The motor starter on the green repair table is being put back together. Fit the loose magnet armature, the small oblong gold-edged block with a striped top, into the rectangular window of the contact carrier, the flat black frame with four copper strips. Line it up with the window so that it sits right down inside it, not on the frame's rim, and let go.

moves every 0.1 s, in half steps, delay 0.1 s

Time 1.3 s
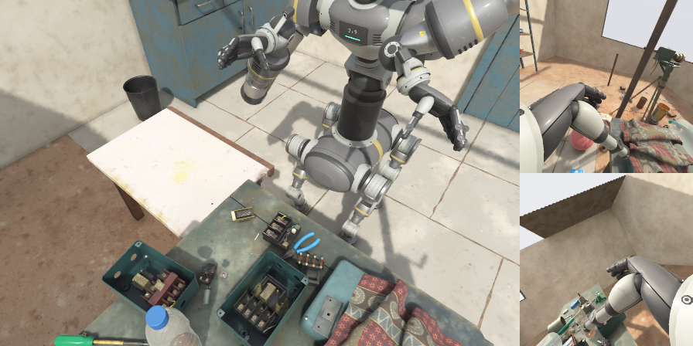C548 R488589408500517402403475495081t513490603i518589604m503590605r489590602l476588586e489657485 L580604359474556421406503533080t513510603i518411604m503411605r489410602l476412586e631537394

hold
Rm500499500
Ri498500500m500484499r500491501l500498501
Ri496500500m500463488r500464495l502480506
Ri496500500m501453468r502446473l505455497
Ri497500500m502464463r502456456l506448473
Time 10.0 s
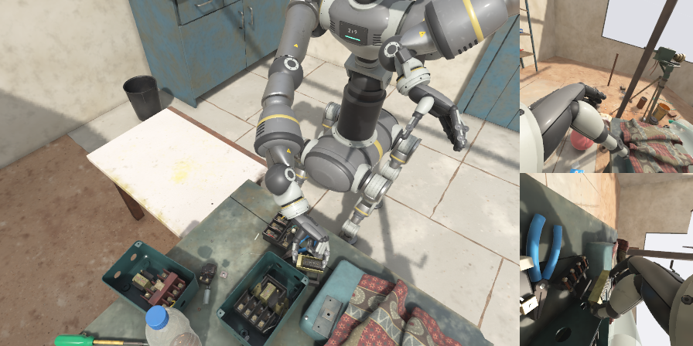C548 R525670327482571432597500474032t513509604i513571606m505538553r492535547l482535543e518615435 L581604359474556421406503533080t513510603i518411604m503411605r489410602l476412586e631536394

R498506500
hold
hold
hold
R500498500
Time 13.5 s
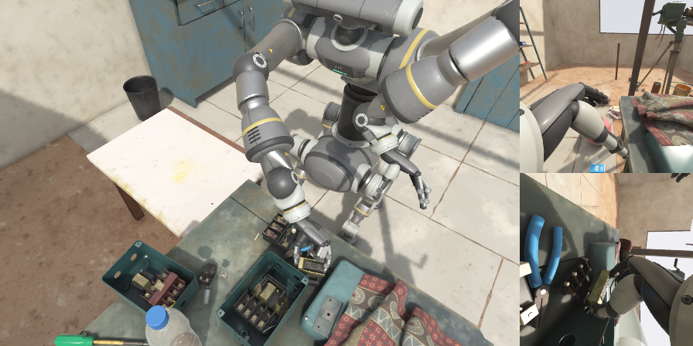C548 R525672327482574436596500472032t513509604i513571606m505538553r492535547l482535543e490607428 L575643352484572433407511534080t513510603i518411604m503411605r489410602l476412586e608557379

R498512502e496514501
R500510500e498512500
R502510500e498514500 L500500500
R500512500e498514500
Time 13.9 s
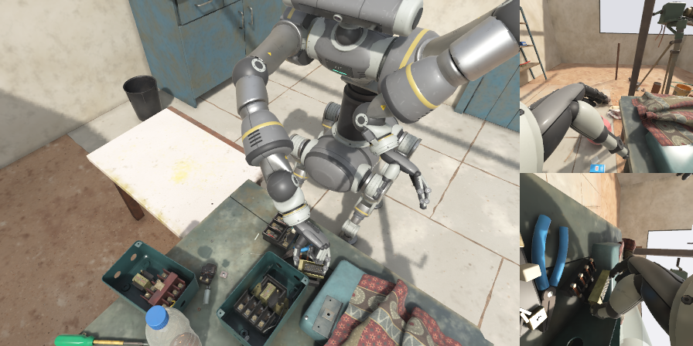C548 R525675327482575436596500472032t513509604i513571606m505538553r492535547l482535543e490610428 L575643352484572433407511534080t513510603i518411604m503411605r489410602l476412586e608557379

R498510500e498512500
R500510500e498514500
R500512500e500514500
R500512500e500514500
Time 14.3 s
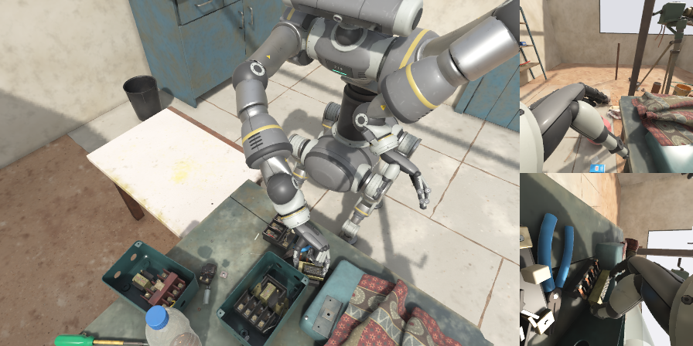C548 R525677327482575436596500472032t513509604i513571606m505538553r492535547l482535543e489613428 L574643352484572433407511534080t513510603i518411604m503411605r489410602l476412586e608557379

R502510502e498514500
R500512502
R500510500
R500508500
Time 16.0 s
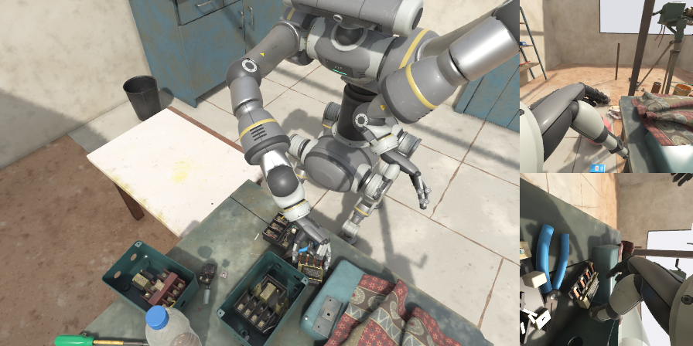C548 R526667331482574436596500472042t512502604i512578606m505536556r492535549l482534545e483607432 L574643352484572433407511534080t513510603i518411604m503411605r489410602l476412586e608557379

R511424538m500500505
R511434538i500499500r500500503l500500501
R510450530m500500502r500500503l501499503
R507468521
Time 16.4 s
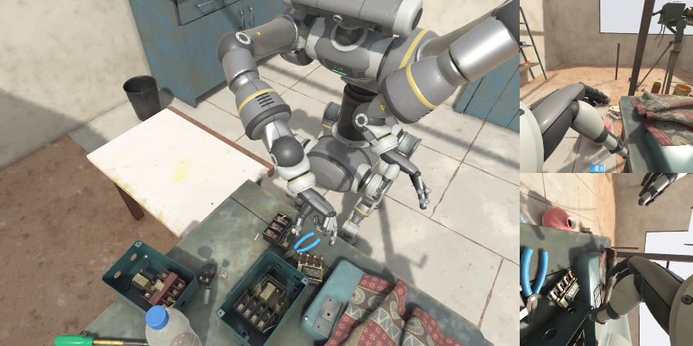C548 R528654338481574436596500472042t512502604i512576606m505536561r492534553l482534547e481591436 L575643352484572433407511534080t513510603i518411604m503411605r489410602l476412586e608557379

R502484512m500500501
Rl500500501
hold
hold
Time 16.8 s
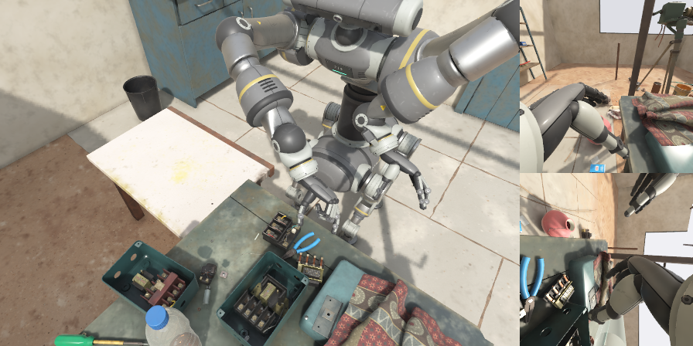C548 R528651340482574436596500472042t512502604i512576606m505536562r492534555l482533550e481588438 L574643352484572433407511534080t513510603i518411604m503411605r489410602l476412586e608557379

hold
hold
hold
hold
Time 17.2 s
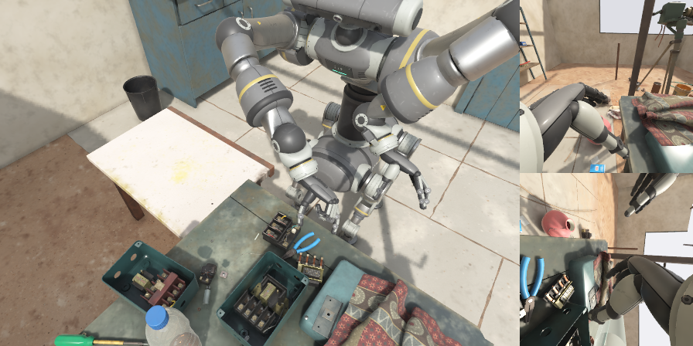C548 R528651340482574436596500472042t512502604i512576606m505536562r492534555l482533550e481588438 L574643352484572433407511534080t513510603i518411604m503411605r489410602l476412586e608557379

hold
hold
hold
hold
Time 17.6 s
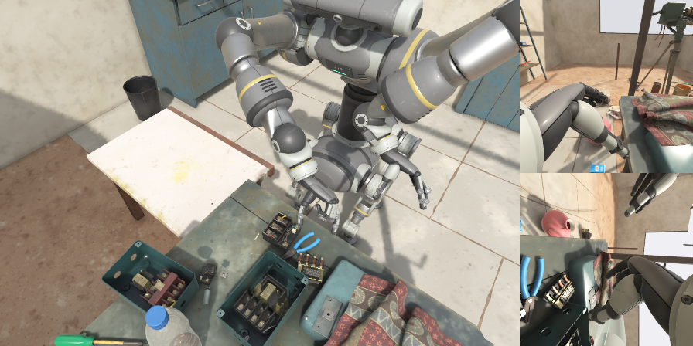C548 R528651340482574436596500472042t512502604i512576606m505536562r492534555l482533550e481588438 L574643352484572433407511534080t513510603i518411604m503411605r489410602l476412586e608557379

done
